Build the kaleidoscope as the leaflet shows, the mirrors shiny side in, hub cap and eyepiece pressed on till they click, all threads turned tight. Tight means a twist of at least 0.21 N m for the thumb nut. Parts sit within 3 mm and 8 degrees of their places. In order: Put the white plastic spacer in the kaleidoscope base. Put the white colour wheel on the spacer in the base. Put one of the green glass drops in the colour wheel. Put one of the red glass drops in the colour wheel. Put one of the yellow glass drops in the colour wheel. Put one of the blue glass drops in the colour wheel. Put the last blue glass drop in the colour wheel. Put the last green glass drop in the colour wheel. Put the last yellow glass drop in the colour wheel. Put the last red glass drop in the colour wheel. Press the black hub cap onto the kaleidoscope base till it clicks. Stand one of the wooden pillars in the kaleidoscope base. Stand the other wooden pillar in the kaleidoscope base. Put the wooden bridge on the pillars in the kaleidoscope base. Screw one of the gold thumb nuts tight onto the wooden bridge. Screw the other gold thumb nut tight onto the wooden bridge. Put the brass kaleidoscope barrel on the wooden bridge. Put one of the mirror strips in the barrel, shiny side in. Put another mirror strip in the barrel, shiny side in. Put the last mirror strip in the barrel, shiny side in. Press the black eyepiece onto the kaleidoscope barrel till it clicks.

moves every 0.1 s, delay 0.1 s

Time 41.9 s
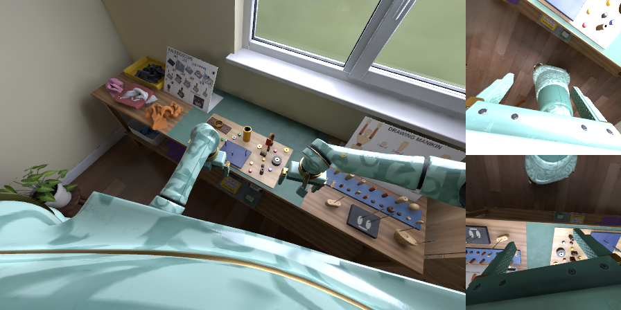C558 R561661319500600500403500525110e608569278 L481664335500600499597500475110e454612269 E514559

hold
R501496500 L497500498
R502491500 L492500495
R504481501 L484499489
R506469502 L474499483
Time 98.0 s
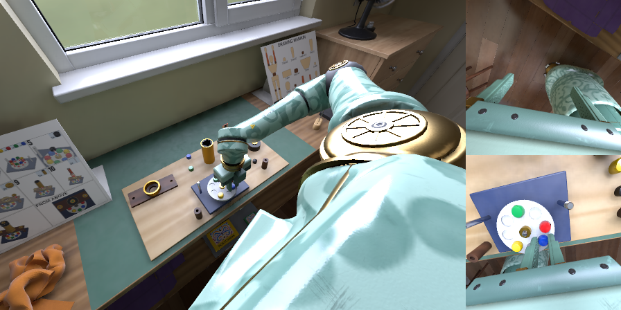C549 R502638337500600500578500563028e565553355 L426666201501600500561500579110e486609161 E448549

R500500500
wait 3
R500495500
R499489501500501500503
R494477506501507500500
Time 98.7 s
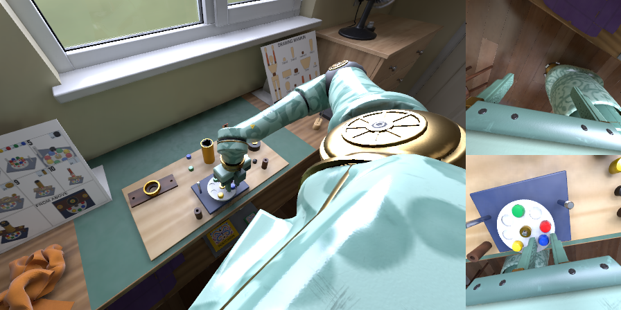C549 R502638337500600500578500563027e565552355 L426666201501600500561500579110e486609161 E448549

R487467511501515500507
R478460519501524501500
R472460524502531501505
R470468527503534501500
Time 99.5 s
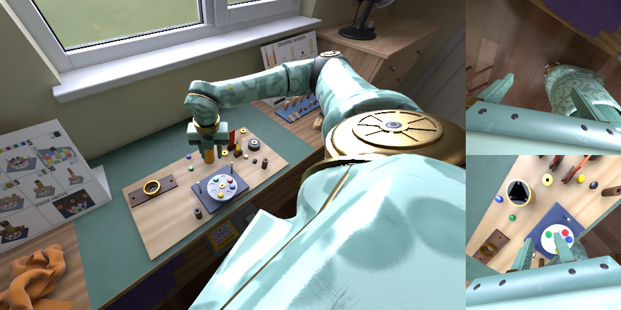C549 R483615354501600506600500496040e554549358 L426666201501600500561500579110e486609161 E448549

R470500527503534499500
R470500527503534499500
R470500526503535499500
R471501526502535499500
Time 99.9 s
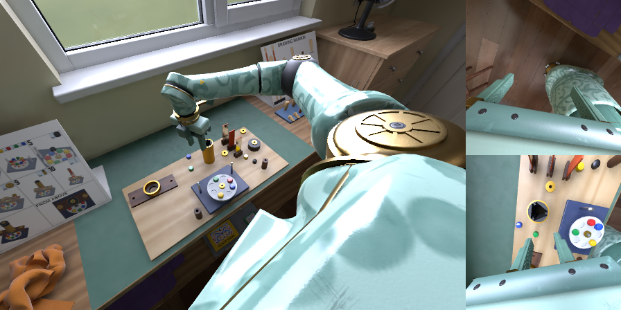C549 R470615365506600508585499447040e539552359 L426666201501600500561500579110e486609161 E448549

R472505525502533498500
R477515520502527498500
R483525515502520499500
R491535509502510500500
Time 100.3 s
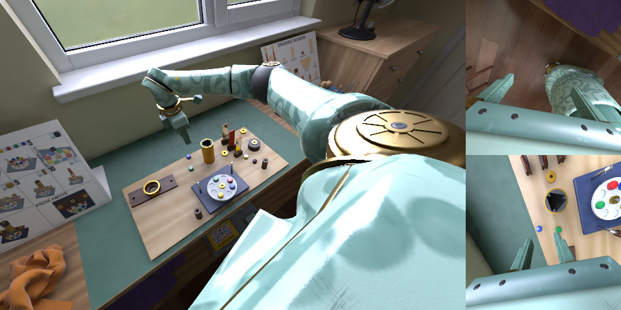C549 R459618375512599505550499414040e522555357 L426666201501600500561500579110e486609161 E448549

R498540503501503500500
R501540500
R501534500
R501523500
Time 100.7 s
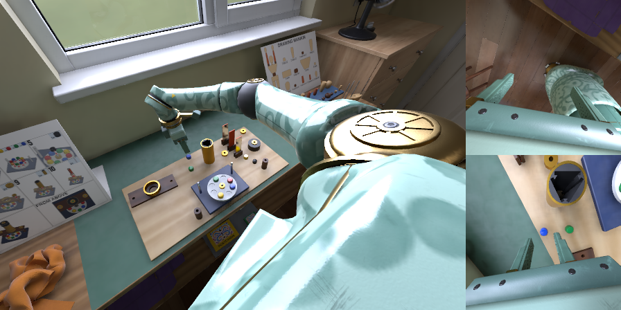C549 R456635378513599505542499409040e515564351 L426666201501600500561500579110e486609161 E448549

R500511499
R500504500
hold
hold
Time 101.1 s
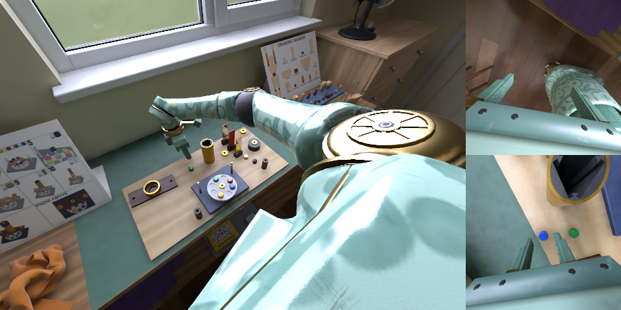C549 R456640378513599506542500409040e515566351 L426666201501600500561500579110e486609161 E448549

hold
R501502500500500500497
R501505500500500500494
R501509499
R501511499
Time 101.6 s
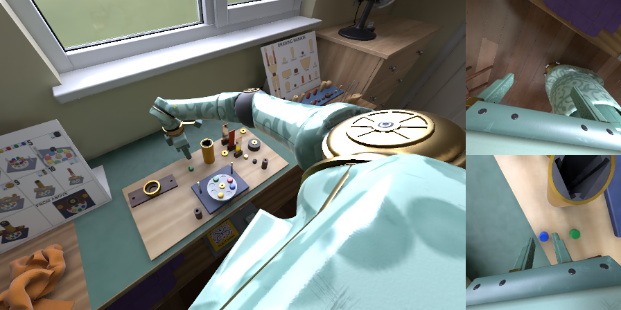C549 R457641378513599506542500409034e515567350 L426666201501600500561500579110e486609161 E448549

R500509499
R500506500
hold
hold
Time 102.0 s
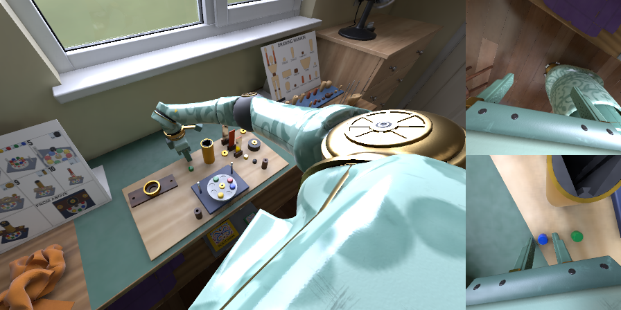C549 R457645377513599506542499409034e514568349 L426666201501600500561500579110e486609161 E448549

hold
R500499500500500500480
hold
hold
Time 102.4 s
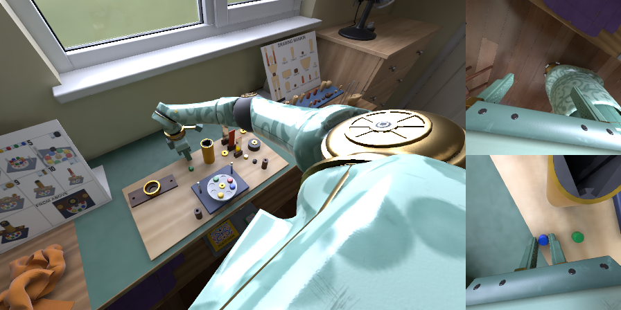C549 R457645378513599505542499409019e514569349 L426666201501600500561500579110e486609161 E448549

hold
hold
R500500499500500500493
R500500499500500500504
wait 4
R500497500
R500492500
R501481500
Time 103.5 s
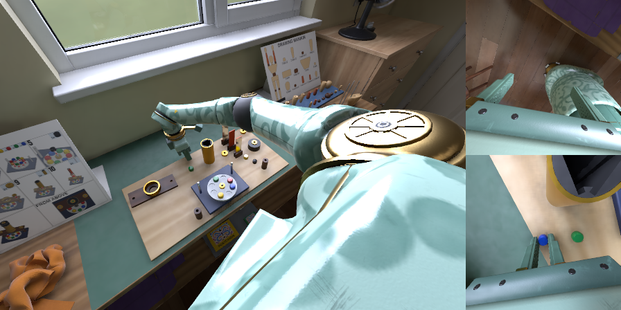C549 R457645377513599505542499409019e514568349 L426666201501600500561500579110e486609161 E448549

R501470500
R500464499
R500461499
R503460496500499500500
